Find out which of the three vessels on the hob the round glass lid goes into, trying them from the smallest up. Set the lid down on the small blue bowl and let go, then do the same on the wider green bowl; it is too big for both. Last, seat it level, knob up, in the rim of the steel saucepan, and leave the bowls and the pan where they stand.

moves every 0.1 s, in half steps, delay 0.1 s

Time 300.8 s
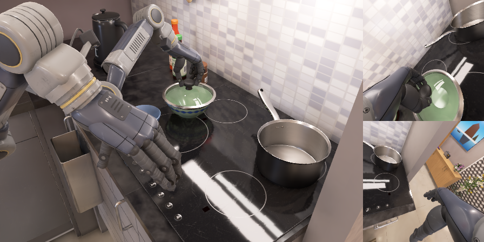C536 R479582332500600500598500480096t515488623i521606624m504606625r487607622l472604602e402584355 L501614463500600500403500476033t515478624i521430626m504430625r488438622l472436609e447593395

L497502497t500492499i500505499m500503499
Lt500501500i500499500m500499500r500499500l500499500
Lt500502500i500498500m500498500r500497500l500497500
Lt500503500i500497500m500497500r500496500l500496500
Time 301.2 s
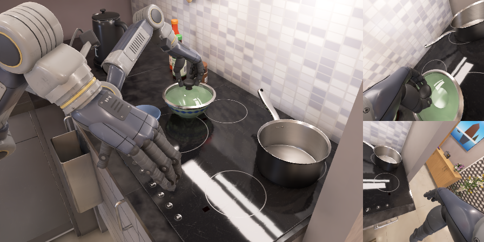C536 R479582332500600500598500480096t515488623i521606624m504606625r487607622l472604602e402584355 L501615463500600500403500476035t515480624i522429626m504429626r488437622l472435609e447593395

Lt500504500i500496500m500496500r500495500l500495500
Lt500510500i500490500m500489500r500486500l500485500
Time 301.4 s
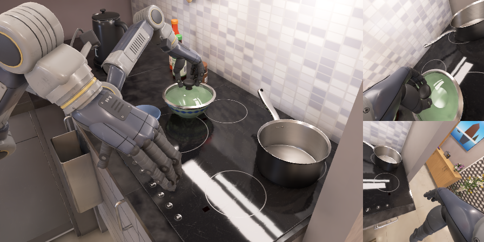C536 R479582332500600500598500480096t515488623i521606624m504606625r487607622l472604602e402584355 L501615463499600500403499476039t515481624i522427626m504427625r488435622l472433609e447593395

Lt500514500i500485500m500485500r500479500l499478500
Lt500511500l500482499
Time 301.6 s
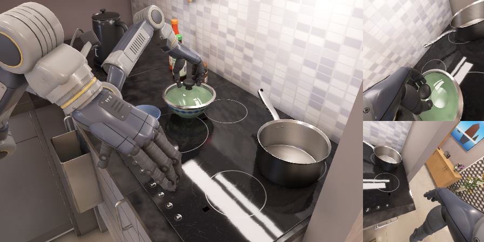C536 R479582332500600500598500480096t515488623i521606624m504606625r487607622l472604602e402584355 L501615463499600500403499476051t515487624i522421626m504420626r488426622l472423610e447593395

Lr500489499
Lt500501500
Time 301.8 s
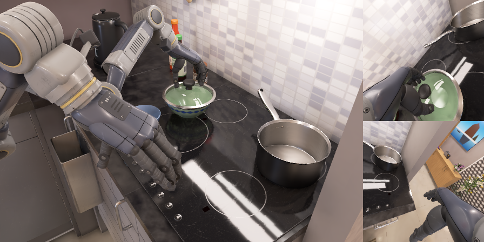C536 R479582332500600500598500480096t515488623i521606624m504606625r487607622l472604602e402584355 L501615462499600500403499476067t515494624i522412626m504412626r488414622l472410609e447593395

Li499500500
hold
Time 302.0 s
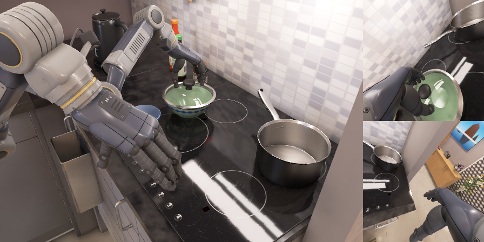C536 R479582332500600500598500480096t515488623i521606624m504606625r487607622l472604602e402584355 L501615463499600500403499476068t515495624i521412626m504412625r488411621l473412610e447593395

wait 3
L497496500500500497500
L497492500494498492500
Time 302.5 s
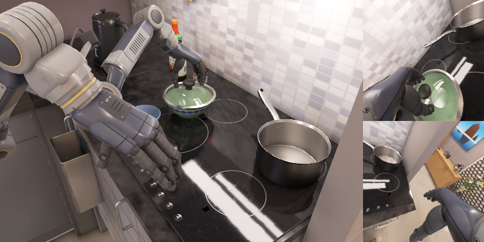C536 R479582332500600500598500480096t515488623i521606624m504606625r487607622l472604602e402584355 L501615463500600500403500476068t515495624i521412626m504412625r488411621l473412610e447593395

L494486500487496485500
L494474500484494482500
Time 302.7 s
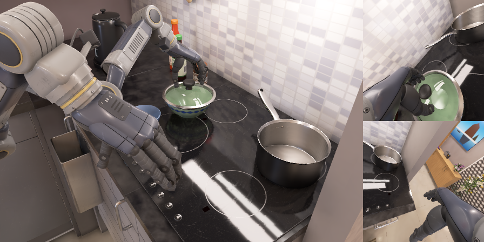C536 R479582332500600500598500480096t515488623i521606624m504606625r487607622l472604602e402584355 L501614463504600496403503475068t515495624i521412626m504412625r488411621l473412610e447593395

L493468502484494482500
L494470503484494482500
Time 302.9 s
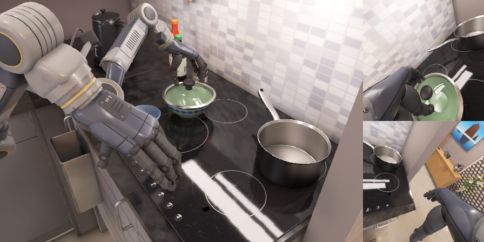C536 R479582332500600500598500480096t515488623i521606624m504606625r487607622l472604602e402584355 L501611463511599490404508473068t515495624i521412626m504412625r488411621l473412610e448591396

L496478502482494484500
L496486499490496491500
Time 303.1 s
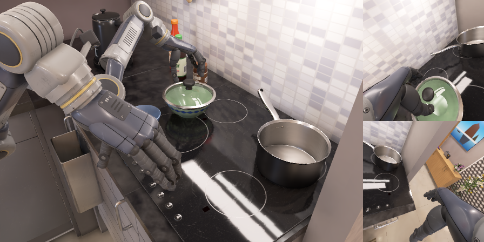C536 R479582332500600500598500480096t515488623i521606624m504606625r487607622l472604602e402584355 L501608463518597484405512470068t515495624i521412626m504412625r488411621l473412610e449589397

hold
hold
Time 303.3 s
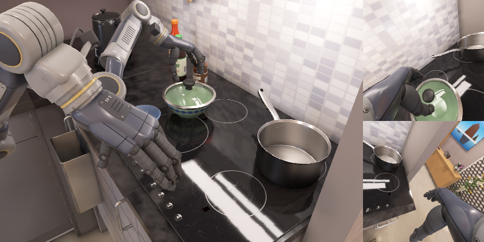C536 R479582332500600500598500480096t515488623i521606624m504606625r487607622l472604602e402584355 L501607463520596482406514468068t515495624i521412626m504412625r488411621l473412610e449588397

hold
L499516499t500492500i500506500m500508500r500509500l500505500
L499532499t500488500i500510500m500512500r500512500l500509500e496510496
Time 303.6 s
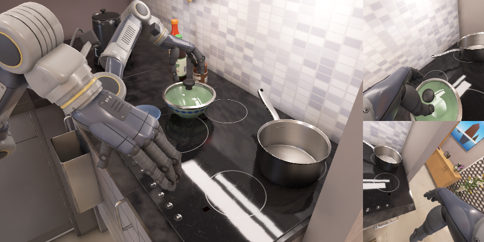C536 R479582332500600500598500480096t515488623i521606624m504606625r487607622l472604602e402584355 L501607463520596482406514468068t515495624i521412626m504412625r488411621l473412610e449588397

L497534500t500489500i500510500m500512500r500512500
L499524499t500490500i500511500m500512500r500512500l499503498
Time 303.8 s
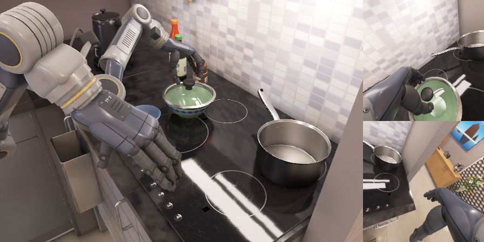C536 R479582332500600500598500480096t515488623i521606624m504606625r487607622l472604602e402584355 L501611463520596481406513468055t515488625i521418626m504419626r488418621l473419611e449590397

L499512499t500490500i500513500m500512500r500512500l499506499
Lt500490500i500509500m500506500r500505500l500510499
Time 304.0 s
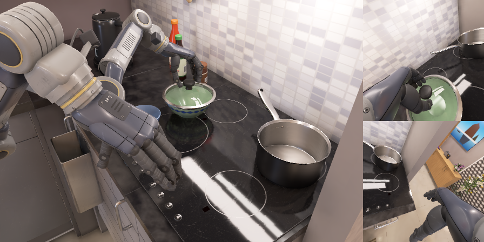C536 R479582332500600500598500480096t515488623i521606624m504606625r487607622l472604602e402584355 L501614463520596481406513468042t515482625i521424626m504426626r488426621l473422610e448591396

Lt500501499i500503499m500501499r500505500l500510500
Lt501487497i500508498m501504498r500504500l500507500
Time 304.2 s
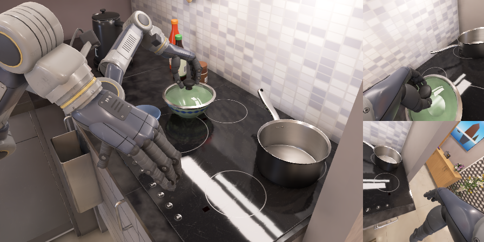C536 R479582332500600500598500480096t515488623i521606624m504606625r487607622l472604602e402584355 L501615463520596481406513468034t515480625i521429626m503431626r488432621l472428609e448591396

Lt502472491i500516495m501509496
Lt503462486i499521493m501511496
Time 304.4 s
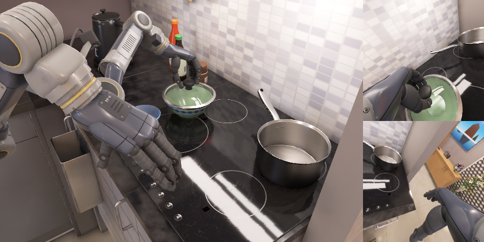C536 R479582332500600500598500480096t515488623i521606624m504606625r487607622l472604602e402584355 L501615463520596482406513468034t515480624i521430626m504431625r488434621l472433609e448591396

hold
Li499522493m500513496r500502500l500502500
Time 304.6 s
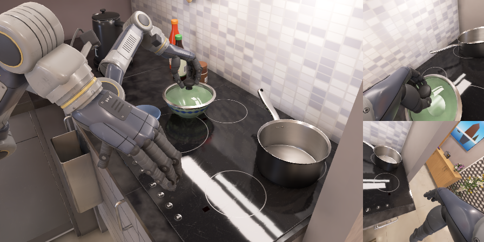C536 R479582332500600500598500480096t515488623i521606624m504606625r487607622l472604602e402584355 L501615463520596481406513468031t515477624i521430625m504431625r488436621l472434609e448591396

Lt504465487
Ll500501500
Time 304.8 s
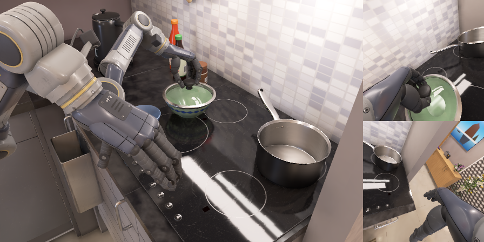C536 R479582332500600500598500480096t515488623i521606624m504606625r487607622l472604602e402584355 L501615463520596482406513468031t515477624i521430625m504431625r488436621l472435609e448591396

hold
Lt504466488i499521494
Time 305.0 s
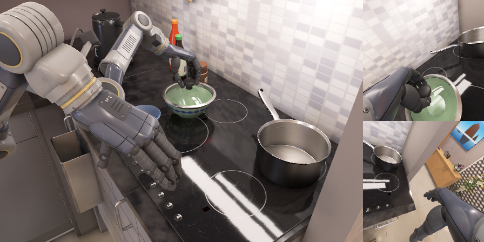C536 R479582332500600500598500480096t515488623i521606624m504606625r487607622l472604602e402584355 L501615463520596482406513468031t515477624i522430626m503431625r488438621l472436609e448591396

L497494497t504468488m501512496
Lt504469489i498520494
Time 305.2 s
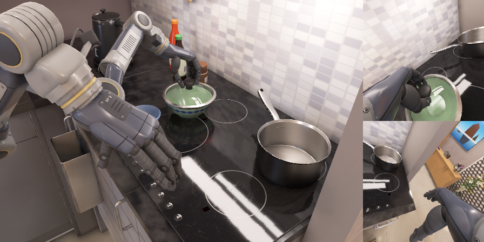C536 R479582332500600500598500480096t515488623i521606624m504606625r487607622l472604602e402584355 L501615463520596482406513468031t515477624i522430626m503431625r488438621l472436609e448591396

Lt503470490
Lt503471490i498519494m501511496
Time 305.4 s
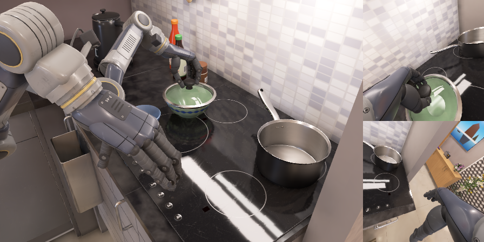C536 R479582332500600500598500480096t515488623i521606624m504606625r487607622l472604602e402584355 L501615463520596482406513468031t515477624i521430626m503431625r488438621l472436609e448591396

L496494499t503471491
Lm501511497
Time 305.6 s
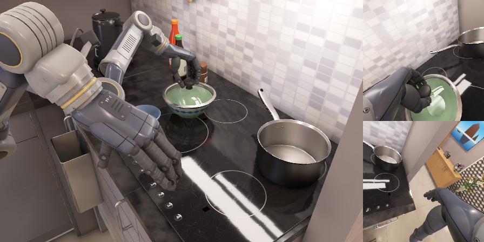C536 R479582332500600500598500480096t515488623i521606624m504606625r487607622l472604602e402584355 L501615463520596482406513468031t515477624i521430626m503431625r488438621l472436609e448591396

L500486494t503472491
L508472488i500518495
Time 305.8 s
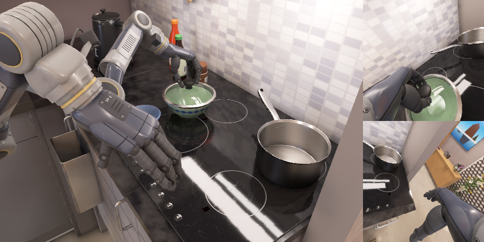C536 R479582332500600500598500480096t515488623i521606624m504606625r487607622l472604602e402584355 L501614463520596482406513468031t516477624i521430626m503431626r488438621l472436609e448591396

L521462474
L538458456
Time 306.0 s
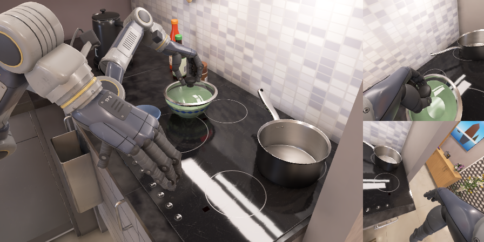C536 R479582332500600500598500480096t515488623i521606624m504606625r487607622l472604602e402584355 L502611461520596482406514468031t516477624i521430626m503431626r488438621l472436609e448590396

L554458438500498500500
L563464428t502473492e501480455
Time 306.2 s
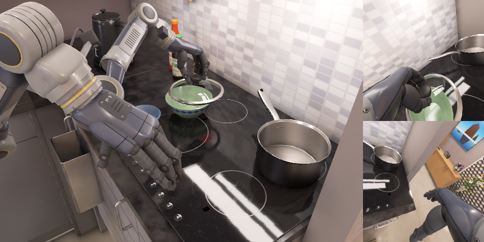C536 R479582332500600500598500480096t515488623i521606624m504606625r487607622l472604602e402584355 L508607456520596482406513468031t516477624i522430626m504431626r488438621l472436609e449588393

L569472422500498497500e498482452
L571476422500496497500e495486458
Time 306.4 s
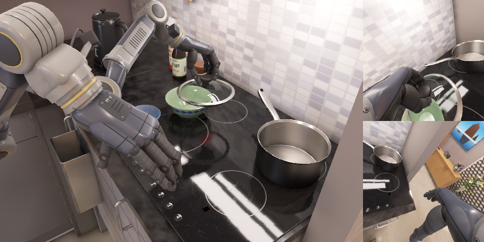C536 R479582332500600500598500480096t515488623i521606624m504606625r487607622l472604602e402584355 L515604448520596482406513467031t516477624i522430626m504431626r488438621l472436609e449586388

L571478422500496500500e494486462
L570482420500496500500e497484470
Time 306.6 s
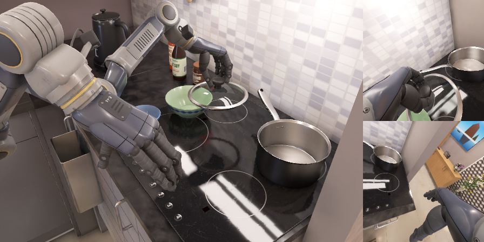C536 R479582332500600500598500480096t515488623i521606624m504606625r487607622l472604602e402584355 L524602439521596482407514466031t516478624i522431626m504431626r488438621l472436609e448585383

L571486419501496499500e497486476
L571486419501496499500e501482482
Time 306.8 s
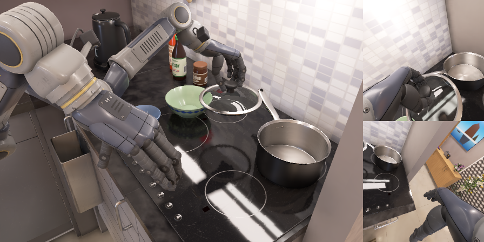C536 R479582332500600500598500480096t515488623i521606624m504606625r487607622l472604602e402584355 L532600430521596482408513464031t516478624i522431626m504431626r488438621l472436609e448583380

L571488419500496500500e501478487
L573492420500496497500
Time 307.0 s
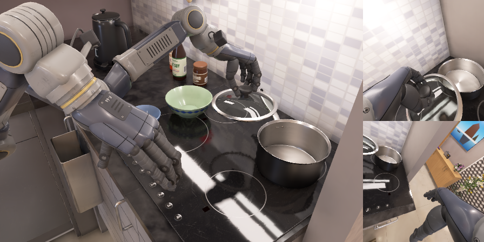C536 R479582332500600500598500480096t515488623i521606624m504606625r487607622l472604602e402584355 L540599421521596483408513463031t516478624i522431626m504431626r488438621l472436609e448581377

L570494423500496497500
L563498428
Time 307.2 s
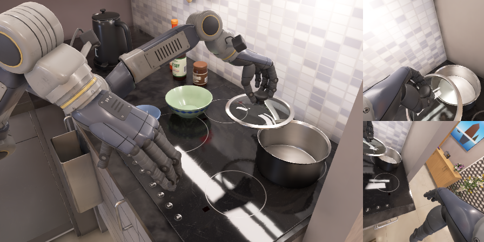C536 R479582332500600500598500480096t515488623i521606624m504606625r487607622l472604602e402584355 L549599412521596483409514462031t516478624i522431626m504431626r488438621l472436609e448578377

L555500437
L549504447
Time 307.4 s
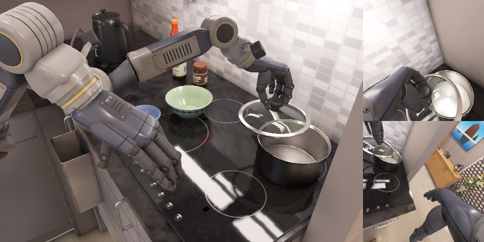C536 R479582332500600500598500480096t515488623i521606624m504606625r487607622l472604602e402584355 L556600405521596483409513461031t516478624i522431626m504431626r488438621l472436609e450576378

L539508457501498499500
L528514466
